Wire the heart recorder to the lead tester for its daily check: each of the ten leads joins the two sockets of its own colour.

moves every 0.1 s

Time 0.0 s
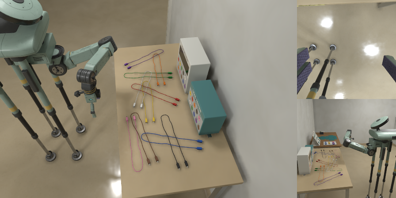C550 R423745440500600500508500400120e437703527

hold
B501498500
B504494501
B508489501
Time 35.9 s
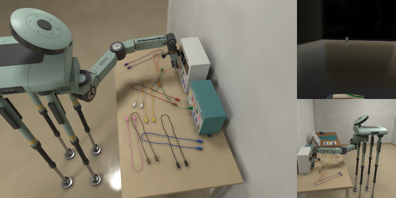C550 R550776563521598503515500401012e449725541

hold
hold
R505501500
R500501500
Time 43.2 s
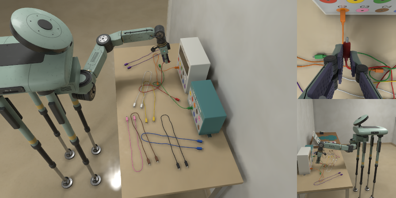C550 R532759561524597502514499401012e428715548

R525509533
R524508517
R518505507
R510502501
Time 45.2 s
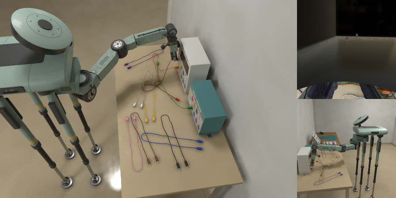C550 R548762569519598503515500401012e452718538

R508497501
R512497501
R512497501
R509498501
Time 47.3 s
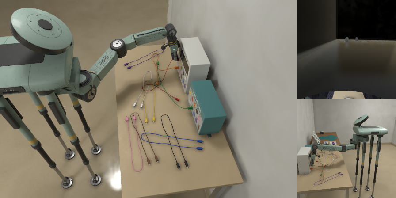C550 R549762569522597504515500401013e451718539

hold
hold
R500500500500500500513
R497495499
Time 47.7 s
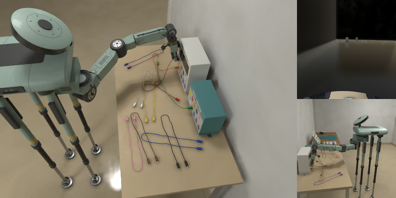C550 R549762569522597504515500401021e451718539

R493487498500501500500
R484483492500506500500
R472487484500513500500
R463492475499520500500e455494519
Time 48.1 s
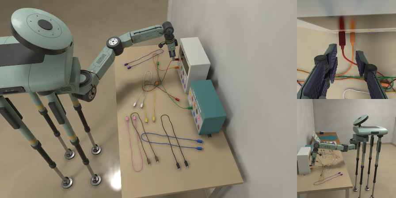C550 R545757566523597503509501400034e443715543

R459496467499525500500
R459500461499528500500
R461503459499528501500
R462505458499529501500e467508509
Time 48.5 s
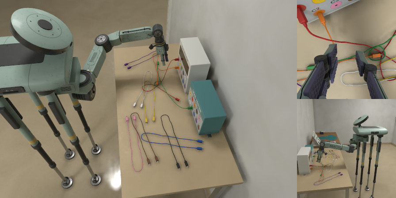C550 R526756550522597493468501405034e424716550

R464506457499529500500e471508507
R465508457499529500500e475510506
R465509456499530501500e479512505
R466509456499530501500e483514504
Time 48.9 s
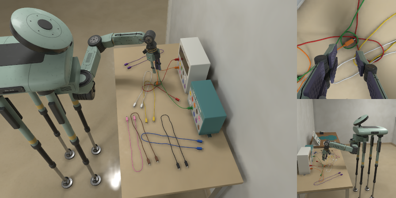C550 R511759532518597485432501426034e412720552

R467511455499530501500e487514503
R468511455499530501500e489514503
R468512456499530501500e494514502
R469513455499530501500e497515502
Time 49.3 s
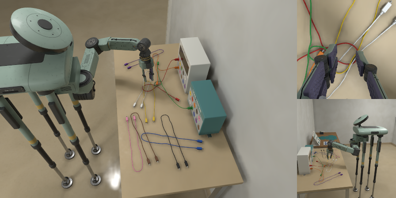C550 R497763514510597479408501461034e407725553

R469514454498531501500e499515502
R470514456499530501500e504512501
R471516456499530501500e508514501
R475517461499528500500e511515500
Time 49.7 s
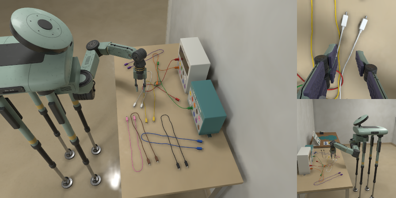C550 R485769497501597477400500499034e409731554

R478517466499525500500e511514500
R484514477499518501500e511510501
R490513485499512501500e508509501
R495509492499507501500
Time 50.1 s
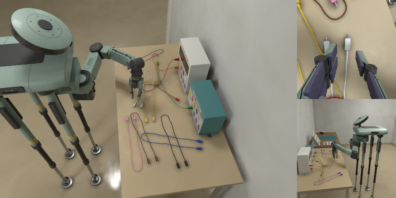C550 R477776484492597477405500532034e413735554

R498504497
R500501500500500500500
hold
hold
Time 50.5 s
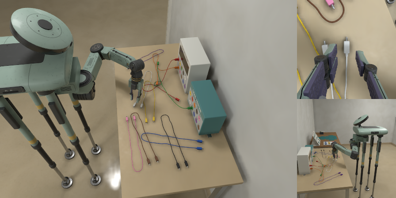C550 R476777483492597477406500534034e413736554

R500506501
R501515502500501500494
R501519501500502500500
R500518501500501500490
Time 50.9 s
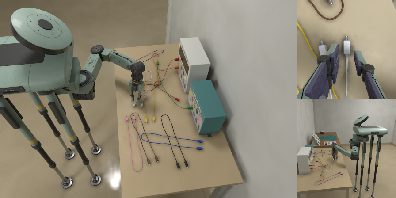C550 R477783484491597477407500536027e413740554

R500513500
R500508500
R500505500
hold
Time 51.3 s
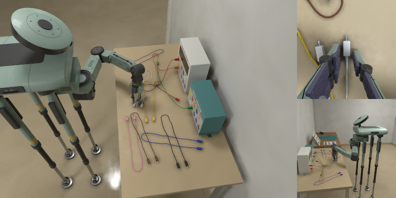C550 R477787484491597477407500535023e412742554

hold
R500500500500500500477
hold
hold
hold
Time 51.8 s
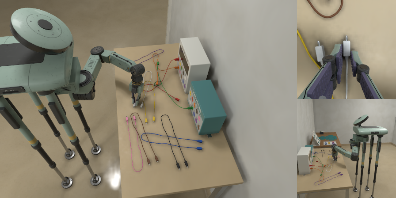C550 R477787484491597477407500535013e412742554

hold
hold
hold
hold
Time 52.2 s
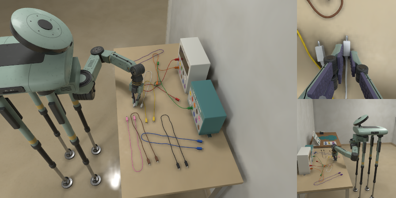C550 R477787484491597477407500535012e412742554

hold
hold
R501491500e502491500
R504482499500498500500
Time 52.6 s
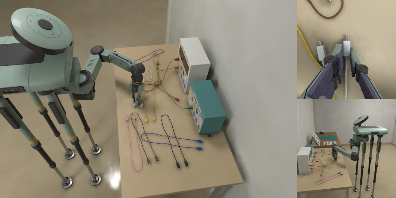C550 R477784484491597477406500535012e412741554

R513475498500489500500
R524473496500478500500
R533476495500469500500e518477497
R540480495500462500500e519475496
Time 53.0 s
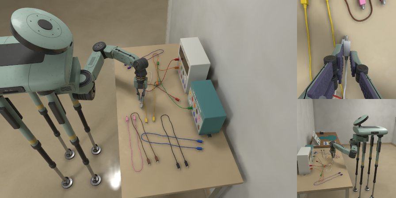C550 R488774482499597476400499501012e418733553

R542485495500460499500e520475494
R544488494500460499500e522476493
R545491494500460499500e524475491
R545494495500460499500e526477489
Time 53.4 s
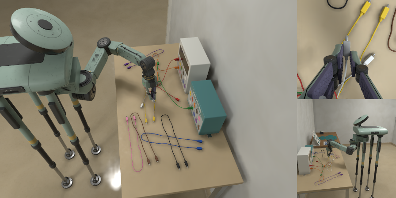C550 R507769480513597480416499445012e428722550

R547497495500459499500e530479486
R547500495500460499500e533480483
R548502495500461499500e535481480
R549505496500462499500e537484477
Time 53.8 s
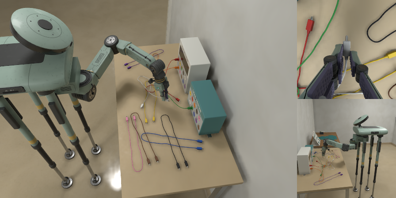C550 R527769477522597490460499408012e442713543

R551509496500463499500e540489474
R551512497501465499500e541494472
R546515498501471499500e538500473
R538516500500479499500e530505478
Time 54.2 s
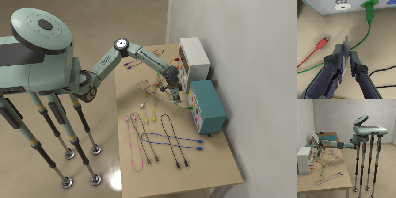C550 R547774476524597501505500400012e459710531

R529514501500487499500
R520510502500493500500
R509505501
R503502501
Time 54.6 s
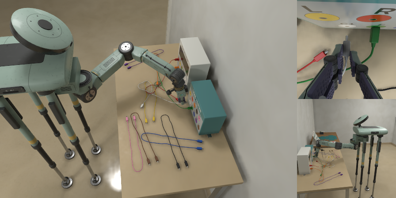C550 R554777476524597503515500401012e465713526

hold
hold
R505500501
R510500501
R511500501
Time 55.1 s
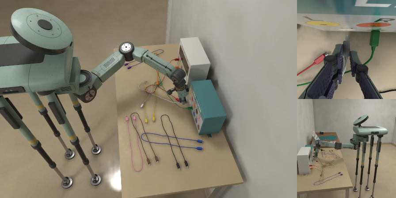C550 R556777477524597503514500401012e467714525

R509500501501500499500
R507500501
R508500501
R512500502
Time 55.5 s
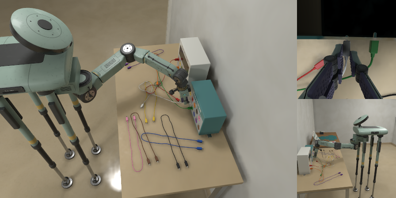C550 R559777477523597504514500401012e469715523

R515501502
R514501502e505501495
R511501502e502498497
hold
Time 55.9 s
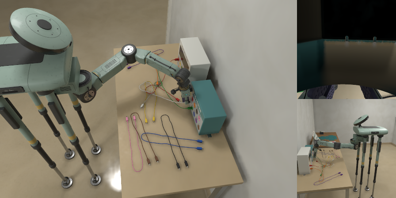C550 R561777477521598504515501401012e470715521

hold
R505501501
R499501501
R498501500
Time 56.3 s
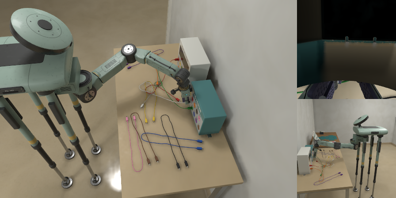C550 R561777477523597504515500401012e470714522

hold
R499500500
hold
hold
R499500500500500501510
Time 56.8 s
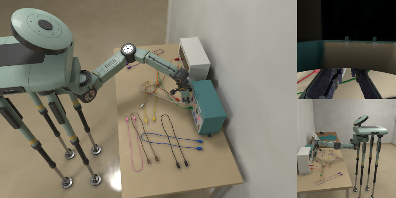C550 R561777477525597504515500401012e469714523

R498500500500500501509
R499500500
hold
R500496500500500500513
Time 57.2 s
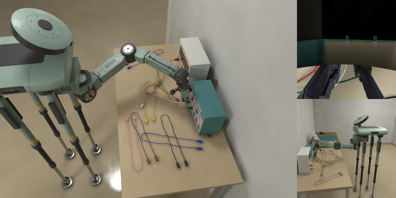C550 R560777477524597504515500401021e469715523

R498490500
R493488503500506500500
R484491508500515500500e483496516
R480496515500523500500e476501523
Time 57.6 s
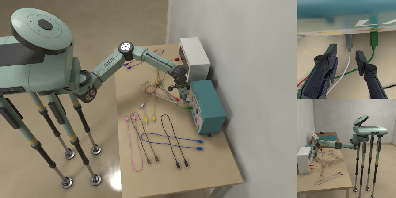C550 R556773479524597501500501400034e466713526

R480500519500530500500e475508525
R484504521499533500500e479515522
R487506522499534500500e481516519
R490507521500533500500
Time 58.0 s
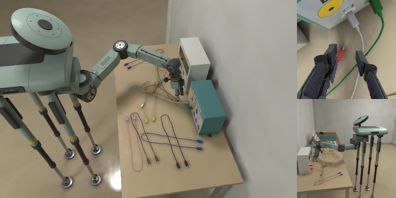C550 R549775488522597488454500411034e456718536

R493506517501528500500
R495506513500522501500
R496506510500515501500
R498505506500508500500
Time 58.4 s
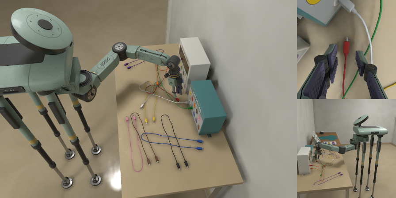C550 R547777494517597483431500428034e453724539

hold
R500500501
hold
hold
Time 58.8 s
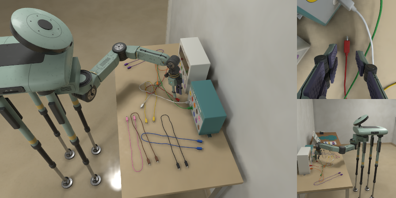C550 R547777494517597483430500429034e453724539

R500509500500502500500
R500519500500503500500e502507500
R500521500
R500516500
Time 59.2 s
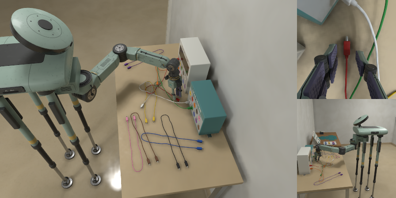C550 R547784494517597482428500431034e453727539

R500511500
R500507500
R500503500
hold
R500501500
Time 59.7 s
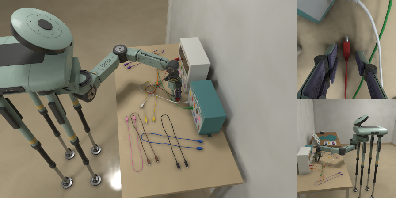C550 R547787494517597482428500430034e453729539

hold
R500501500500500500466
hold
hold
hold
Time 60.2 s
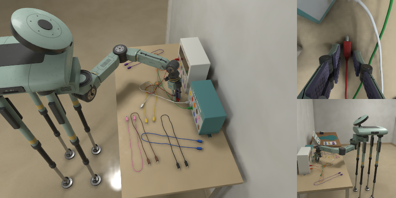C550 R547787494517597483428500431019e453729539

hold
hold
hold
hold
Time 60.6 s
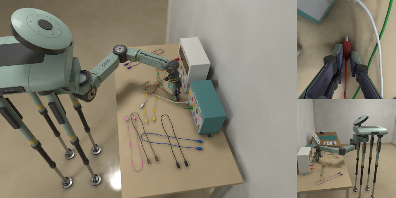C550 R547787494517597482428500430012e453729539

hold
hold
R500491500
R499481499500497500500
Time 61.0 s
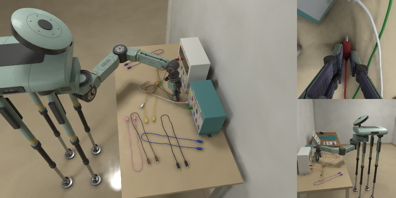C550 R547786494517597482428500431012e453728539

R496470493500488500500e499478498
R494466485500478500500e497470497
R494466476500469500500e502467492
R495470469500463500500e506466487
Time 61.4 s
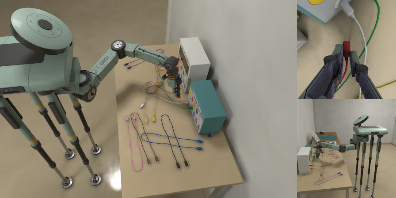C550 R545772488522597488451500413012e452717538

R499474464500459500500e514467480
R504479463500460500500e521472474
R514485468499468500500e529490473
R522491475499477500500e531502474
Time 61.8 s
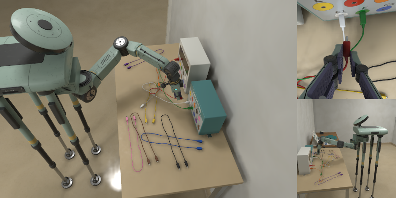C550 R547763473525597501504501400012e461707528

R523497487499488500500
R519500495
R511501500
hold
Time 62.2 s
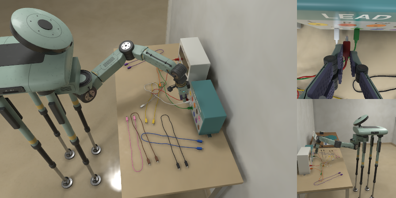C550 R555762470524597503515500401012e468709522

hold
hold
R506499501
R511499502
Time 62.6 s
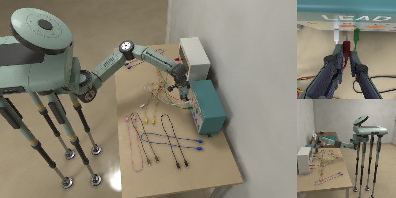C550 R555762470525597503514500401012e468709522

R512500501
R509500500
R508500501
R508500501
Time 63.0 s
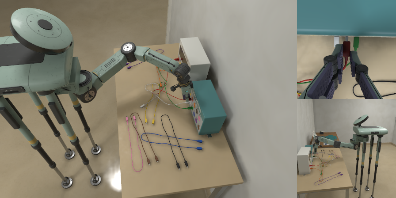C550 R560762471524597503514500401012e470710519

R511500502
R515500502
R515501502
hold
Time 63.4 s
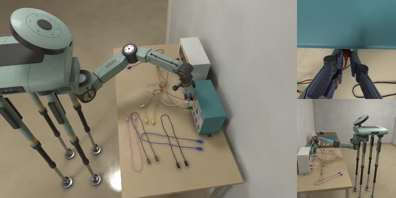C550 R562762471521598503514500401012e473711517

R511501502
R509501502
R504501501e497495502
R499500500e494495505
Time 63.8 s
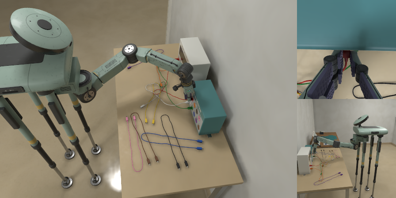C550 R562762471522598503514500401012e472710517

R498500500
R498500500
hold
hold
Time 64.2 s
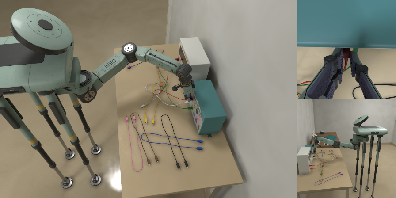C550 R562762471525597503514500401012e471710518

R498500500500500500510
R498500500501500500509
hold
hold
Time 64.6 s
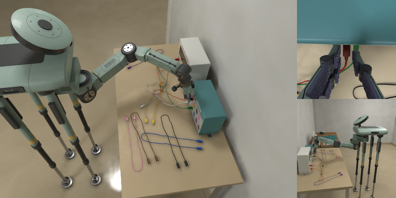C550 R561762471525597504514501401021e471710518

R499496499500500500513
R496489498
R489486490
R480488477500501501500
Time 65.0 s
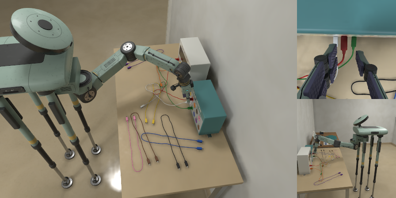C550 R558758468525597504514500401034e470708519

R479494461501504501500e503490491
R487502449502506501500e513492479
R496509441503508501500e522498469
R503514440504510501500e526504462
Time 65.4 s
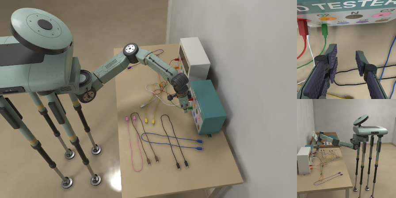C550 R553759446524597505504504400034e475705510

R509517443504510500500e526507459
R513519443503510500500e526511455
R517521444503511499500e525513451
R521523448504511499500e521516450
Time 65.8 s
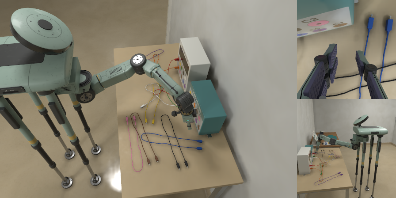C550 R559768422525597507489510401034e486709491

R524523456504510499500e517517452
R525522466503509499500
R524518480502506499500
R520513494501503499500
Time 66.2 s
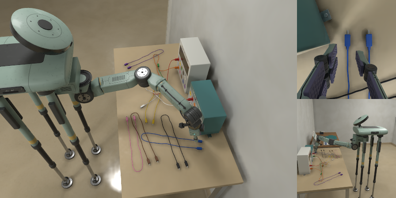C550 R569776410526596508479514403034e492717472

R513507502
R506503503
hold
hold
hold
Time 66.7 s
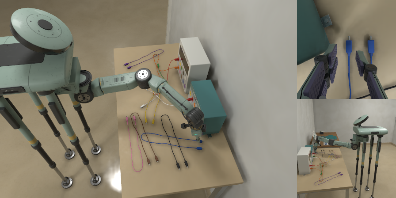C550 R571777410526596508478514403034e493719471

R500510500
R500519499499500500494
R500522499
R501516500500500500489e500505501
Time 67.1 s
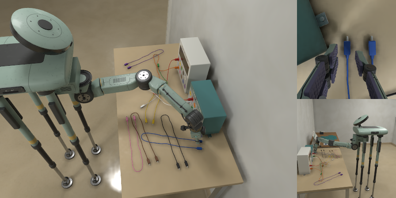C550 R571784410526596508478514403029e493722471

R500511500
R500507500
hold
hold
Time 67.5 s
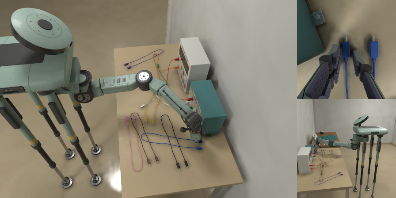C550 R571787410526596508478514403023e493723471

R500501500500500500477
hold
hold
hold
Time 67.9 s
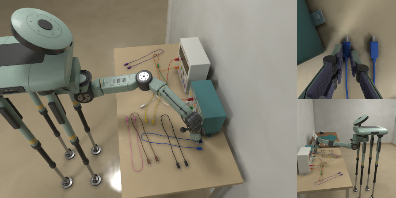C550 R571787410526596508478514403013e493723471

hold
hold
hold
hold
